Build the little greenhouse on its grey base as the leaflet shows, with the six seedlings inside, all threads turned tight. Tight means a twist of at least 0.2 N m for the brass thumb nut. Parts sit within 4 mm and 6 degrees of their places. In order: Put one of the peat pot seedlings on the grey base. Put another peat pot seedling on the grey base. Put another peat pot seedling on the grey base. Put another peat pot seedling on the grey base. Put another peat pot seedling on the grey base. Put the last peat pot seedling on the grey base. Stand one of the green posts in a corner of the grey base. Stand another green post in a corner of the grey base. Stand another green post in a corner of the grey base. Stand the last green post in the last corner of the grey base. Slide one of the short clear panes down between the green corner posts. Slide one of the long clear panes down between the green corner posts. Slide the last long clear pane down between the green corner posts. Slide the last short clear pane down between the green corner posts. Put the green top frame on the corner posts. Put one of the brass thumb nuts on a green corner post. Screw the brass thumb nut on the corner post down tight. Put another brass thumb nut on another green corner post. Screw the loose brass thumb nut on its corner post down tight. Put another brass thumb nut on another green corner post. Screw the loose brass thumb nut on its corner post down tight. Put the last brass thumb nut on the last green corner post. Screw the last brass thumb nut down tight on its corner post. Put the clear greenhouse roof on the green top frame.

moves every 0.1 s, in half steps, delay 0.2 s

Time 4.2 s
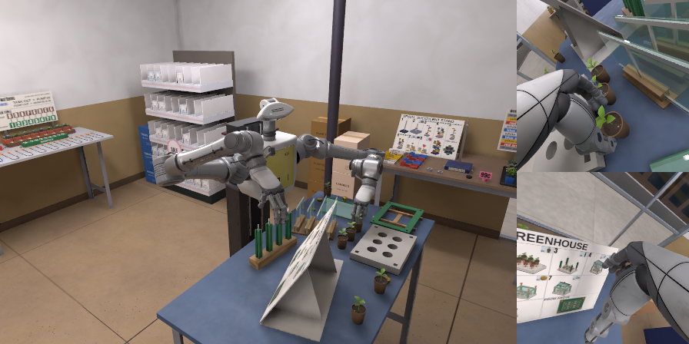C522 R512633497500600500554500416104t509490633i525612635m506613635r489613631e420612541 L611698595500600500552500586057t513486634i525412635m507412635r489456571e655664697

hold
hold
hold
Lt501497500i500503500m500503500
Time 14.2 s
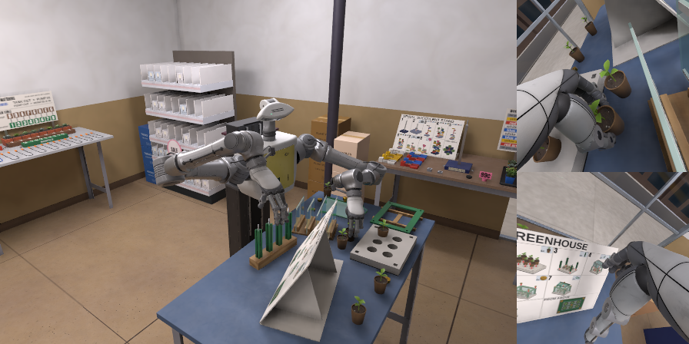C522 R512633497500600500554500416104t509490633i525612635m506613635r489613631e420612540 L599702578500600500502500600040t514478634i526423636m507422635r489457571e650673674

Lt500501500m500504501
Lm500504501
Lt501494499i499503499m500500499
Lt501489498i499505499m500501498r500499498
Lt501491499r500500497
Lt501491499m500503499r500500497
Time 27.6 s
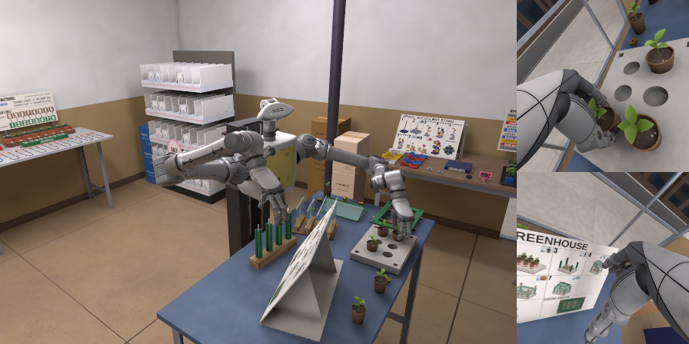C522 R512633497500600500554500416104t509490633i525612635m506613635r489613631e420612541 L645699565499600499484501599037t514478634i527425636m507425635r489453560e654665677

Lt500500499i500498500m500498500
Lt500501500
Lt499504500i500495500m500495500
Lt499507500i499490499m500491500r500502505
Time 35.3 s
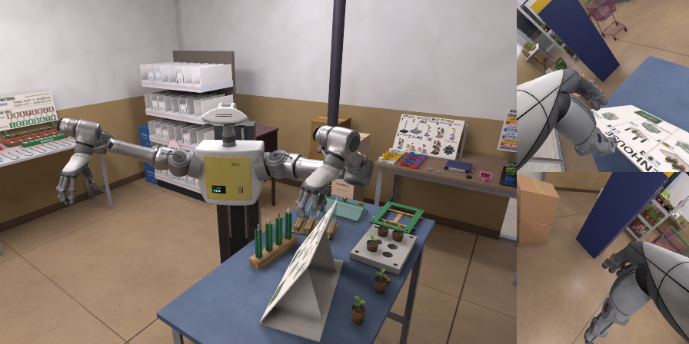C522 R340632535500600500470500405104t509490633i525612635m506613635r489613631e315612634 L549629487499600500579501561058t513486634i525412635m507412635r489457571e602627569

L620548520501510498500
L614554519501508498500
L610562519501508498500
L603574518501508498500
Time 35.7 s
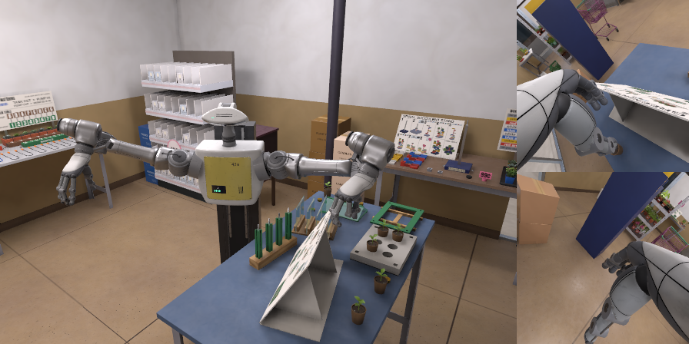C522 R340632535500600500470500405104t509490633i525612635m506613635r489613631e315612634 L578641492499600500584501555058t513486634i525412635m507412635r489457571e609629580

L595584516501508498500
L581596513501506498500e510522519
L564606511501504498500
L540612510501504498500
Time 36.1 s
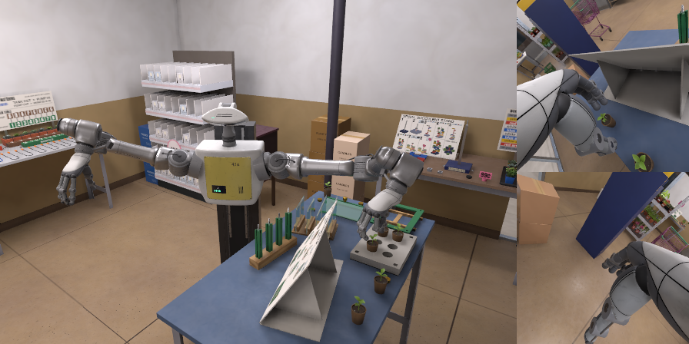C522 R340632535500600500470500405104t509490633i525612635m506613635r489613631e315612634 L599659495499600500587501550058t513486634i525412635m507412635r489457571e612633587

L521610507
L509588505
L501560503
L498528504
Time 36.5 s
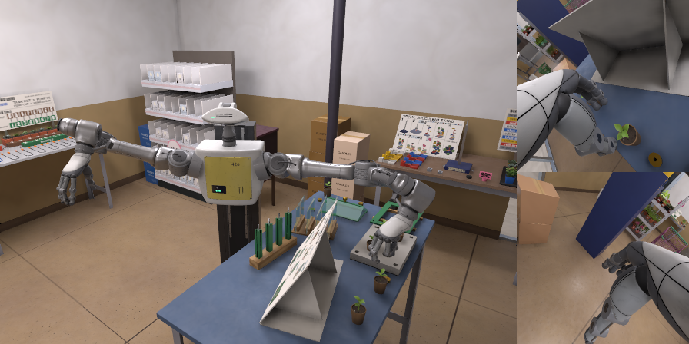C522 R340632535500600500470500405104t509490633i525612635m506613635r489613631e315612634 L605680496499600500588500548058t513486634i525412635m507412635r489457571e614642589

hold
L499496502
hold
L499502502
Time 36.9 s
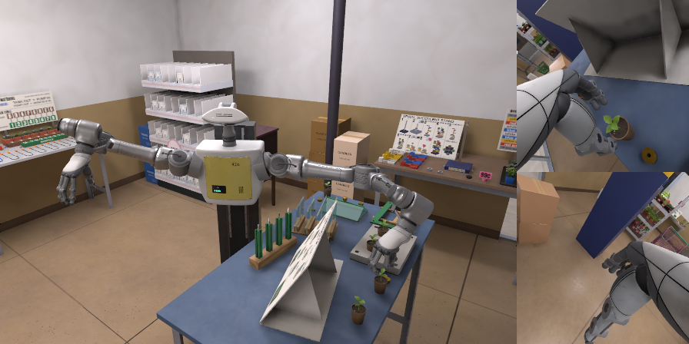C522 R340632535500600500470500405104t509490633i525612635m506613635r489613631e315612634 L605686496500600500588500548058t513486634i525412635m507412635r489457571e614643590

L497516501
L496532498
L498548499e497520496
L497558501e498520499
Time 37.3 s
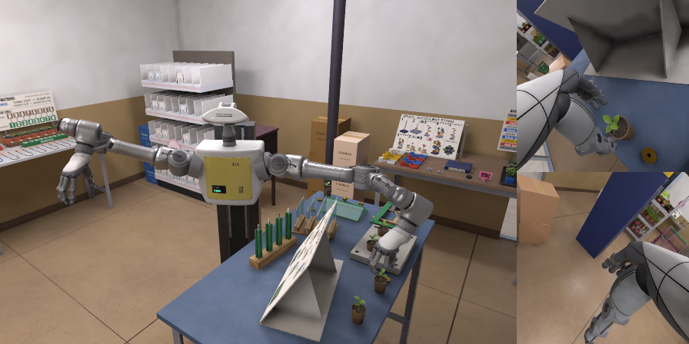C522 R340632535500600500470500405104t509490633i525612635m506613635r489613631e315612634 L605690495500600500588500548058t513486634i525412635m507412635r489457571e614645589

L499550502498500499500
L499536502
L499518502
hold
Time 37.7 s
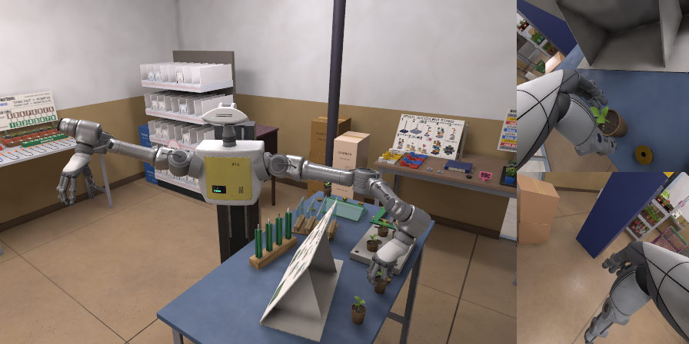C522 R340632535500600500470500405104t509490633i525612635m506613635r489613631e315612634 L605701495500600500588500548058t513486634i525412635m507412635r489457571e614649590

hold
hold
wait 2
L496496503
hold
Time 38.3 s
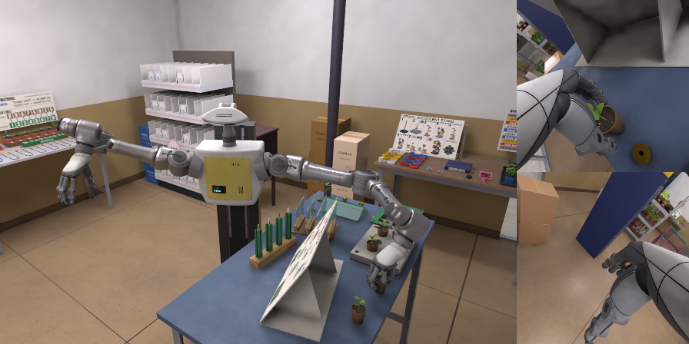C522 R340632535500600500470500405104t509490633i525612635m506613635r489613631e315612634 L605702495500600500588500548058t513486634i525412635m507412635r489457571e614649590

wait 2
Lt501496500i500503500m500503500
Lt501495500i500505500m500505500
Lt501495500
Lt501496500i500505500m500505500
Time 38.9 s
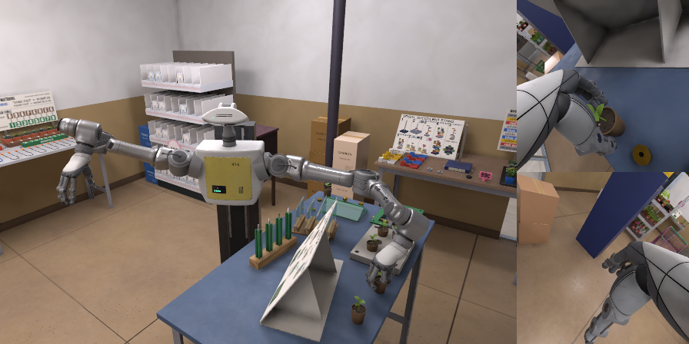C522 R340632535500600500470500405104t509490633i525612635m506613635r489613631e315612634 L605702495500600500588500548053t513484634i525414635m507415635r489457571e614649590

Lt501496500i500504500m500505500
Li500504500m500505500
Lt501497500i500504500m500505500
Lt501497500i500504500m500505500
